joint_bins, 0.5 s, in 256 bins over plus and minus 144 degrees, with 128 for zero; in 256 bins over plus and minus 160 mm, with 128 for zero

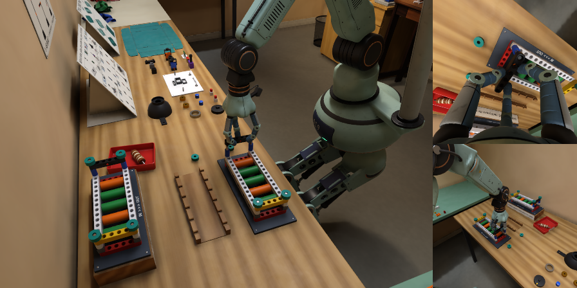R joints -16 16 110 -1 42 -76, 414 137 106, 0 5 -100, -5 100 5, 29, tips 0 -7 147, 24 19 147, -23 20 147. Torso joints 151. Base. Camera 647 838 683, -17 -75 -64, -97 25 -3

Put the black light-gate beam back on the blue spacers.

128 130 128 128 126 128 25 128 128 128 128 128 128 128 128 128 128 128 128 128
